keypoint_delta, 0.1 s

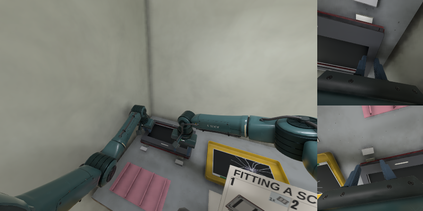R 118 522 372, 0 100 0, -92 0 38, 56. L -72 552 551, 15 95 29, -92 2 39, 22. Base. Camera 589, 0 55 84, 100 0 0

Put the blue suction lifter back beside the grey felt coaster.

R500500500 L500501499509500496492500504 B500500500
